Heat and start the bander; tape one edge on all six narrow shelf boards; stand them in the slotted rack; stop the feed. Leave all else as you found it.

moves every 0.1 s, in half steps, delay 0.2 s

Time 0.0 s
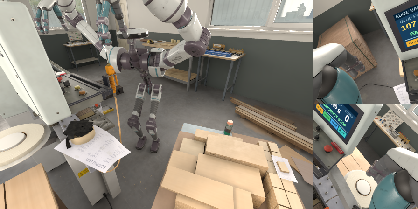C532 R354512480500600500472500404119t521486652i530630654m506630655e323499606 L464514387500600500529500596119t521514652i530370654m506370654e553531452

hold
R487504503501496502500t500503501i500497501m500496500
R463512507500492506500t500507501i500493501m500493500
R437522512501486513500t500510501i500490501m500490500
R417530517502480517500t500510500i500490500m500490500
R408532519503478519500t500510500i500491500m500489500
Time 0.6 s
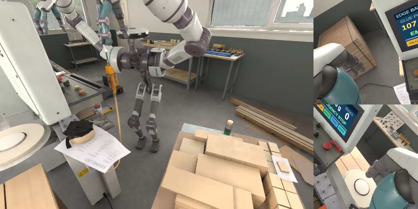C532 R348515481495600500477499403108t522494653i530621655m506623654e319504607 L465514386499600500529500596119t521514652i530370654m506370654e553531452

R409532517503478519500t500510500i500490500m500489500
R424526515504482516500t500511500i500490500m500489500
R441522511503486513500t500511500i500490500m500490500
R465512505502492509500t500511500i500490500m500490500
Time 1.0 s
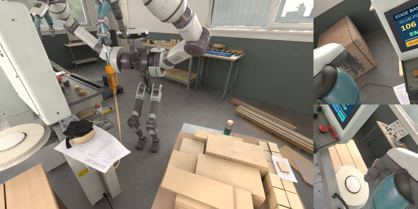C532 R329521485483599501492499400082t521507653i530608655m506609654e310516609 L464514387500600500529500596119t521514652i530370654m506370654e553531452

R487504503t500510500i500490500m500489500
Rt500510500i500489500m500489500
R502500501t500509500i500489500m500489500
Rt500509500i500489500m500489500
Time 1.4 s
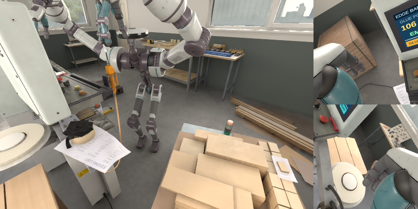C532 R324523485480598501496500400055t521520653i530595655m506595655e308519609 L464514386500600500529500596119t521514652i530370654m506370654e553531451

Rt500509500m500489500
Rt500510500i500493500m500495500 B502504504
Rt500501500i500497500m500499500 B505510512
Rt500505498i500492498m500497499 B509519522
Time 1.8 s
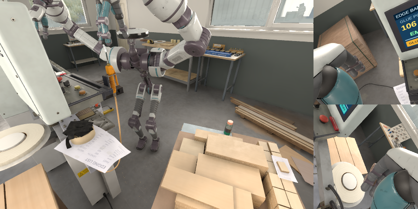C532 R324523485479598501496500400032t521531653i530584655m506582655e308519609 L465514387500600500528500596119t521514652i530370654m506370654e553531451

Rt500501500i500498500m500499500 B512526530
Rt500503500m500498500 B514532535
Rt500506499i500496499m500498499 B515534538
Rt500499500i500501500m500499500 B515534538
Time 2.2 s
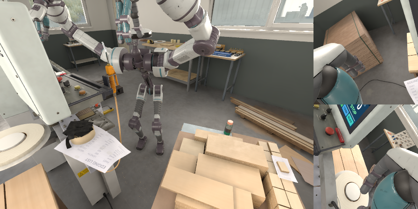C532 R341523467480598499504500400026t521534653i530580655m506581654e315519590 L488514380500600500521500598119t521514652i530370654m506370654e572531452

Rt500500501 B514531536
Rt500499501i500503501 B512527531
B509520524
B506512515
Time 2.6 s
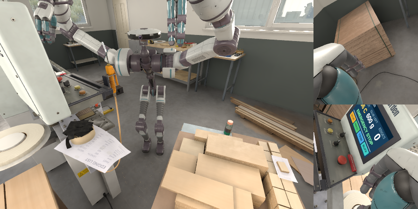C532 R366523446479598497514500401025t521535653i530580655m506580654e326519565 L522514375499600500510500599119t521514652i530370654m506370654e596531455

hold
hold
hold
hold
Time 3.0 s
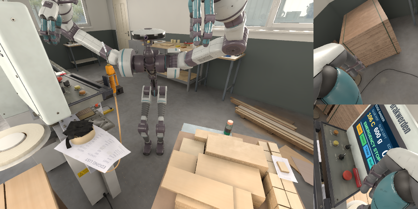C532 R372523441479598497517500401024t521536653i530580655m506580654e330519559 L530514374499600500508500600119t521514652i530370654m506370654e602531456

hold
hold
hold
hold
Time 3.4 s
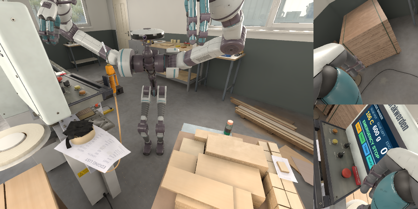C532 R371523442480598496517500401024t521536653i530580655m506580654e329519560 L529514374500600500508500600119t521514652i530370654m506370654e602531456

hold
hold
R513510481499486502500
R527520460497472503500
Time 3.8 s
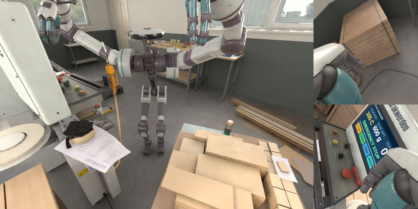C532 R371523442480598496517500401024t521536653i530580655m506580654e329519560 L529514374500600500508500600119t521514652i530370654m506370654e602531456

R535528445497464503500
R536530443497462503500
R536530443497462503500
R535530445497462503500
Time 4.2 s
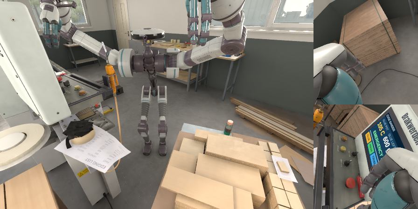C532 R378527432479597490539499408024t521536653i530580655m506580654e329520552 L529514374500600500508500600119t521514652i530370654m506370654e602531456

R538528444498460501500
R536528443496460501500
R536530443495460503500
R536532443495462503500
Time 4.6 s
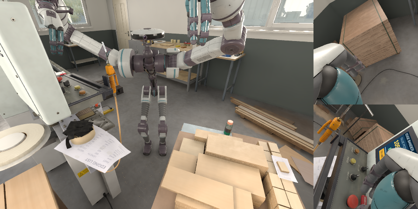C532 R385533420480596482563499422024t521536653i530580655m506580654e329519542 L529514374500600500508500600119t521514652i530370654m506370654e602531456

R536530443497462503500
R536530443497460503500
R533530445497460503500
R533536447496462501500
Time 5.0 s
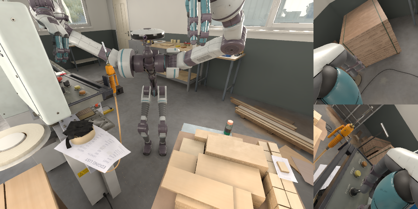C532 R393539408483595475582500443024t521536653i530580655m506580654e331519530 L529514374500600500508500600119t521514652i530370654m506370654e602531456

R526542457498466501500
R519548468498470501500
R511552480498476501500
R505554489498480499500
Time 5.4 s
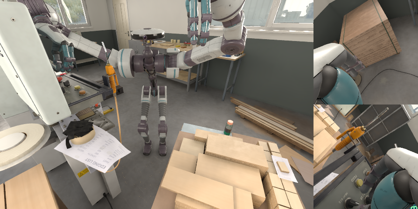C532 R399548399488595470594500465024t521536653i530580655m506580654e332522519 L529514374500600500508500600119t521514652i530370654m506370654e602531456

R501550496500484500500
R498546499500488500500
R500528500
hold
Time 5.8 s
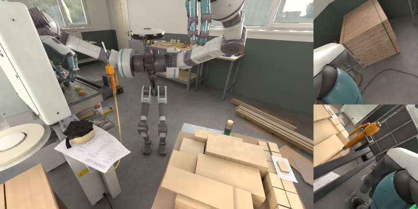C532 R399558397492594468597500476024t521536653i530580655m506580654e330527516 L529514374500600500508500600119t521514652i530370654m506370654e602531456

hold
Rt500502500i500497500m500498500
Rt500505500i500494500m500495500
Rt500505500i500494500
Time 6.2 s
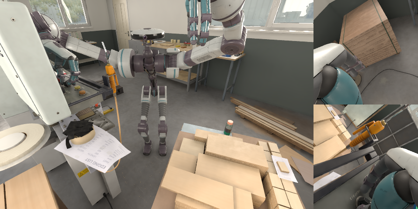C532 R400560397492594468597500477023t521536653i530580655m506580654e330528516 L529514374500600500508500600119t521514652i530370654m506370654e602531456

Rt500505500i500493500m500495500
Rt500499500m500495500
Rt500501499i500498499m499500500
Rt500507498i500496498m500500499
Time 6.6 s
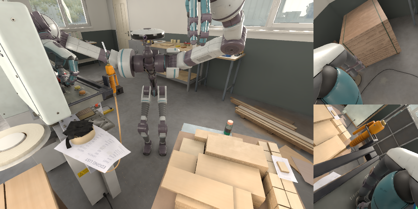C532 R399560397492594468597500477013t522540654i530572655m506573655e330528516 L529514374500600500508500600119t521514652i530370654m506370654e602531456

R500502500
R500502500500502500500i500497499
R501502498500516500500t501506499i500497499m500499500
R502502499500530500500
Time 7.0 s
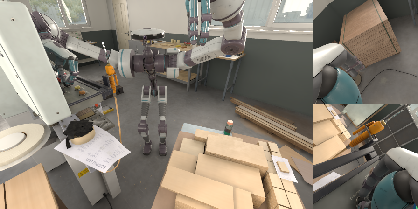C532 R399560397492594468597500476009t521543653i530570654m506573654e330528516 L529514374500600500508500600119t521514652i530370654m506370654e602531456

R505500497500538500500t501503499
R505502497500540500500t501504499
R505502497500540500500t502506499
R503502497498540499500t503508498i500498500m500498499
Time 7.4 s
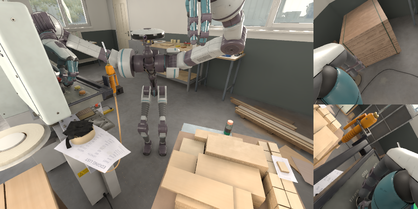C532 R400560397485595471589500454008t520542653i530568653m506573654e331523520 L529514374500600500508500600119t521514652i530370654m506370654e602531456

R503502497498540499500
R503502497500540500500t504510497i500497499m500496499
R503502497500540500500i500496499
R503502497499540502500t503510497i500495498
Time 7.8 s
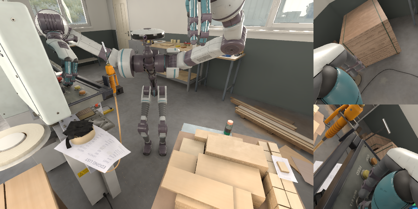C532 R400560397478595477572500431007t521543653i530568654m506573654e336514524 L529514374500600500508500600119t521514652i530370654m506370654e602531456

R503502497499540502500t503511497i499494498e548438513
R503502497499540502500m500496498
R503502497500540500500e538460498
R501502496500540500500i500493498e519486484
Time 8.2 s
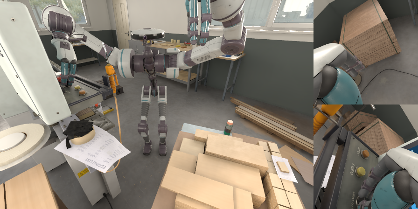C532 R400560396472595484549500413006t521544652i529568654m506572654e345503526 L529514374500600500508500600119t521514652i530370654m506370654e602531456

R501502496499540502500t502511497e507500475
R501502498499538502500t501508498i500494498m500498500e506504471
R501502498499524502500t501503499i500498499m500499500
Rt501500500i500501500m500499500
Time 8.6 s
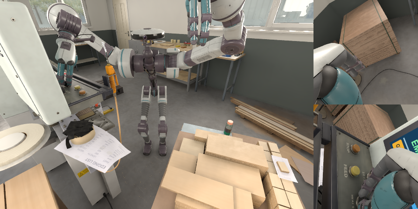C532 R401559396468595492523500403005t521545653i530568654m505572654e348501522 L529514374500600500508500600119t521514652i530370654m506370654e602531456

Ri500502500m500500499
Rt501500499i499503500m500501499
Rt501499499
Rt501497500i500504501m500502500
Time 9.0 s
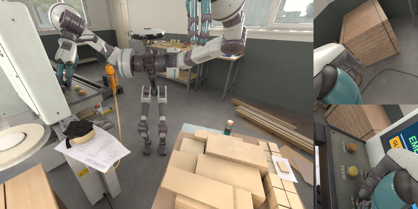C532 R401559396468594493520500402008t521543653i529569654m505573653e348501521 L529514374500600500508500600119t521514652i530370654m506370654e602531456

Rt501493501i500511501m500507501
Ri501512501m500508501
Rm500504500
Ri500501500m500501500
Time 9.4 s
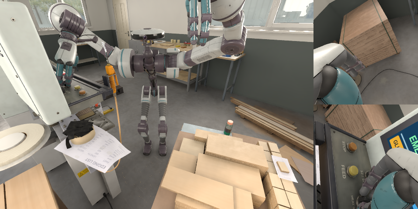C532 R400560396468594493519500402022t522537653i529579654m505579654e348501521 L529514374500600500508500600119t521514652i530370654m506370654e602531456

hold
R500494500i500498500
R499472502
R500448508500498500500
R499434535498492506500
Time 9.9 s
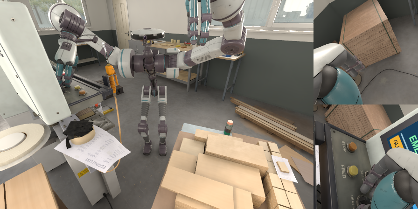C532 R400558396468594493520500402024t522536653i530580655m505580654e348501521 L529514374500600500508500600119t521514652i530370654m506370654e602531456

R496436567494484513500
R495448596493478519500
R491460610492474523500
R491468611492472523500
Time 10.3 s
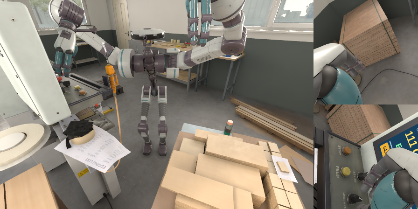C532 R400546405463592488527499404024t522536653i530580655m505580654e345501532 L529514374499600500508500600119t521514652i530370654m506370654e602531456

R491472605494474521500e451550576
R494478585497480518500e460544556
R496484561498486514500
R499492533500492508500
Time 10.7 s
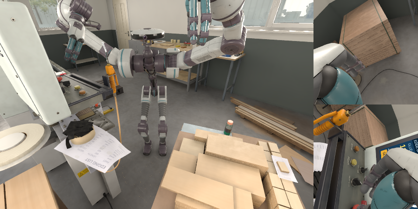C532 R398539427452584474545498411024t522536653i530580655m505580654e335511548 L529514374499600500508500600119t521514652i530370654m506370654e602531456

hold
hold
hold
hold
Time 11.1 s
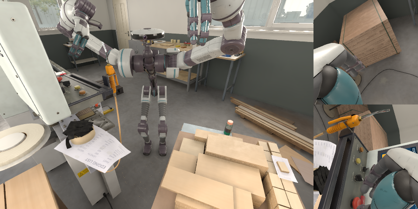C532 R398537433450581471550500413024t522536653i530580655m505580654e333513551 L529514374500600500508500600119t521514652i530370654m506370654e602531456

hold
Rt500498501i500503501m501499500
Rt499488502i499515503m501492495
Rt499472502i496532502m502476471
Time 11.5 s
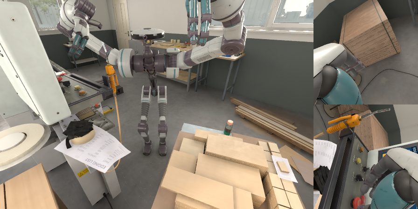C532 R397537432450582472550500413025t522535653i530581655m506580654e334513551 L529514374500600500508500600119t521514652i530370654m506370654e602531456

Rt500461500i494537499m502475451
Rt500464497i493532495m502486455
Rt501477496m501499472
Rm500501488
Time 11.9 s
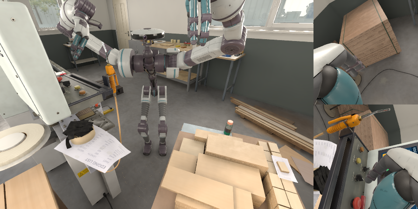C532 R398537432450582472550500413071t521496654i524622655m508553606e334512551 L529514374500600500508500600119t521514652i530370654m506370654e602531456

Rt500497499m500500494
hold
R499502496498498501500t500504501i500497501m500500499
R496508491495492505500t500507502i500493502
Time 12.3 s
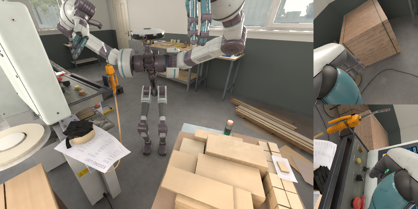C532 R398537432450582472550500413085t521486652i521629653m508554593e334512551 L529514374500600500508500600119t521514652i530370654m506370654e602531456

R493514488494488507500t500509501i500490501
R492518485494486509500t500511500i500490500
R494518484494486509500t500511500i500491500
R494516484494488509500t500510500i500491500
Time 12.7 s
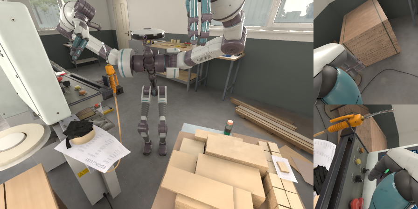C532 R396540430449578465556499417068t522497654i522618655m508554593e331516550 L529514374500600500508500600119t521514652i530370654m506370654e602531456

R495514486492488506500t500510500i500490500
R493516486492486508500t500509498i500489495
R493518486494486509500t500509493i501489490
R492518485494488509500t501510486i502491486
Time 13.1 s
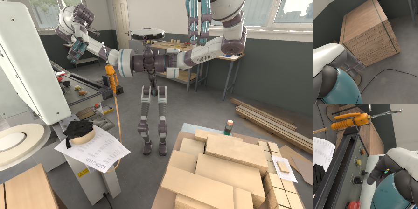C532 R395543426448573456563498423049t522510653i522604653m508554593e328521549 L529514374500600500508500600119t521514652i530370654m506370654e602531456

R492518483492488508500t502510482i502492486
R492518483492486508500t502507487i502492491
R492518483494486507500t501507494i502491496
R492520485494488507500t500508498i501490499
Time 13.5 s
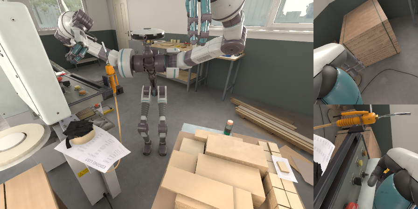C532 R394546423448567447570499429029t524523635i524591636m508554593e325527549 L529514374500600500508500600119t521514652i530370654m506370654e602531456

R490522485495490505500t500509500i501490500
R488524482497492505500i501495500
R488526484497494503500t500506500i501495500
R488528484497496503500t500507500i500496500
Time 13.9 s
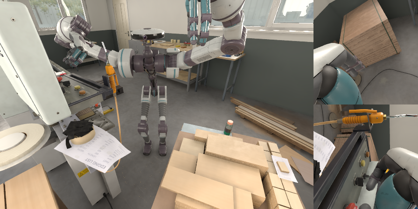C532 R392550419450563441575499434014t524533634i526580635m508554593e322533548 L529514374500600500508500600119t521514652i530370654m506370654e602531456

R489526487t500497499i500498499
R487526486t500503497i501492497m500500497
R487528488t500499500i500499500m501500500
R487528488t500502501m500500501
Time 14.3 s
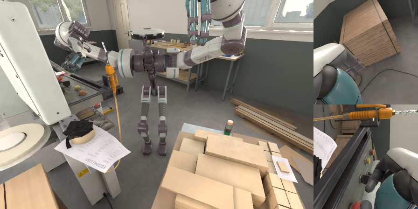C532 R389556416450562440577500436009t524536633i527575634m508554592e320537547 L529514374500600500508500600119t521514652i530370654m506370654e602531456

R489526489t500503501
R489524489t500504499i500497499m500500499
R490522489t501509496i502492496m500500496
R492520490t500501500i500501500m500501500
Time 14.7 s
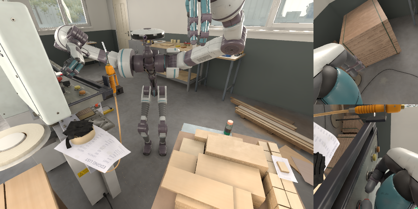C532 R386561413450562440577500436005t524540633i527575635m508554593e319540546 L529514374500600500508500600119t521514652i530370654m506370654e602531456

R490514489i499504502m500500502
R488508491
R489502489
R489502489i500502501
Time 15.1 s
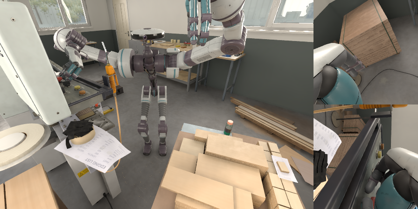C532 R384564411450562440577500436003t524541633i527575635m509554593e318542545 L529514374500600500508500600119t521514652i530370654m506370654e602531456

R487502486
R487502486
R487500486t499500501
R489496489i499501501
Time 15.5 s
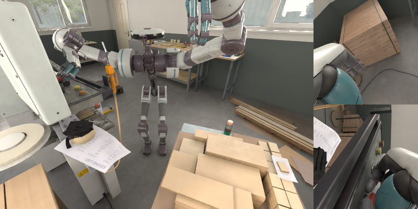C532 R383564410450562440577499436004t526541632i527576635m509554593e318542545 L529514375499600500508500600119t521514652i530370654m506370654e602531456

R490492489t496499502
R491490487t495499502
R489486487t494499502
R489482487t493499502i500499500
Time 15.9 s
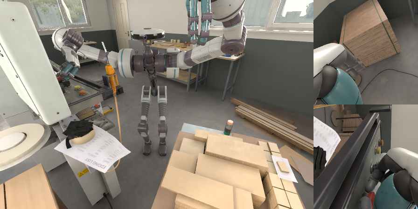C532 R382563409450562440577500436004t528541632i526577636m509554593e318541545 L529514375499600500508500600119t521514652i530370654m506370654e602531456

R487478486t492499502
R487474486t491499501
R487472486t489499501i499499499
hold
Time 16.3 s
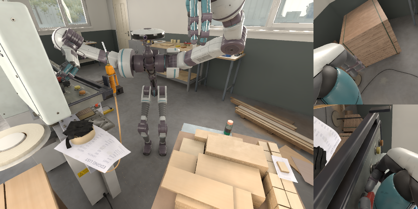C532 R382563409450562440577500436005t529541633i527577637m509554593e319541545 L529514375499600500508500600119t521514652i530370654m506370654e602531456

Rt488500501i499498498
Rt488501501
hold
R492488490t487496501i499501498
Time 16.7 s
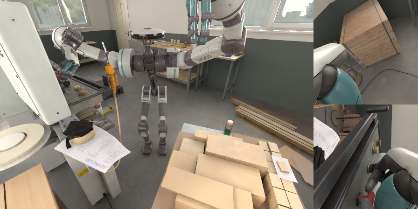C532 R382561410449562440577500436006t527540633i526578636m509554593e319540545 L529514375499600500508500600119t521514652i530370654m506370654e602531456

R501490498t487491500i498506497
R514482510t487495500i499502497
R527466524t489494500i498504498
R539448539502500492500t491493497i499506500
R546446545505502481500t502492498i499509501e506486510
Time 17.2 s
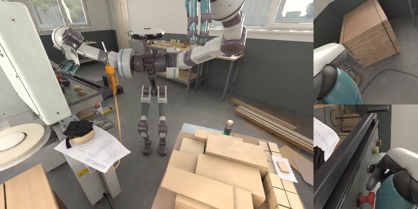C532 R383561410450562440576499435017t520531636i526581634m509554593e319539546 L528514373500600500508500600119t521514652i530370654m506370654e602531456

R540454538506504471500t508492502i498510504
R529464524507504465500t505493508i497509508
R524468519508504463500t503495508i498508509
R524468519508504461500t500498505
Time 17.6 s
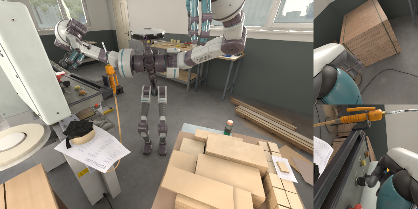C532 R393550419458570442574490434031t519523635i524592637m509554593e320537548 L529514375499600500508500600119t521514652i530370654m506370654e602531456

R525466521508504463500t500499502
R525468523508504463500t500499502
R525470521508504463500t502499501
R523470521508504463500
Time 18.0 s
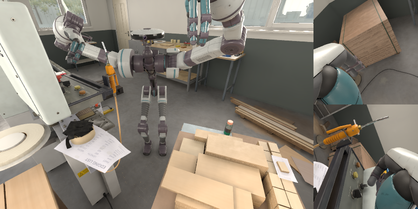C532 R398544423477582448567475431037t520519642i523599644m509554593e319538550 L529514374500600500508500600119t521514652i530370654m506370654e602531456

R523472521507504465500
R522472520507504467500
R517478515505502474500
R509490506502500486500
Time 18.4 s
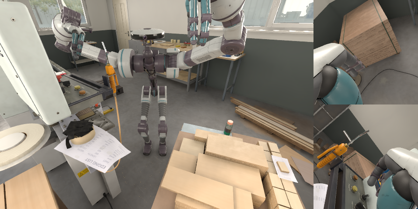C532 R404538428498588453557462427038t522518643i523599644m509554593e318541551 L529514374500600500508500600119t521514652i530370654m506370654e602531456

hold
hold
R500500500
Lt506497501i500497499m500499500
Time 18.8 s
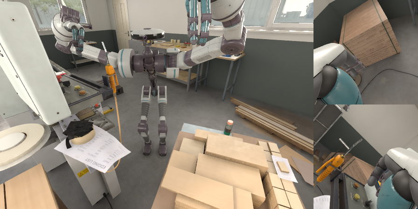C532 R406536429506589454553458426038t522518643i523599644m509554593e318542551 L529514374500600500508500600119t521514652i530370654m506370654e602531456

Lt542471502i502484493m500490499
Lt570435487i505467481m500473494
Lt564404461i507460470m500456482
Lt517395444i505473478m501461480
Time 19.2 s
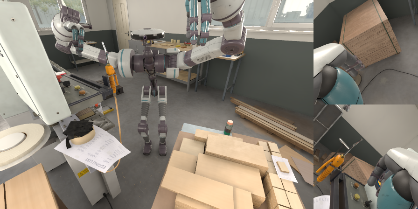C532 R406536429506589454553458426038t522518643i523599644m509554593e318542551 L529514374500600500508500600116t550498655i531360649m506363654e602531456

Lt483423454i503486487m501472480
Lt473460477i501494493m500486488
Lt485489496i499501501m500495495
Lt495508508i492528522m499526518
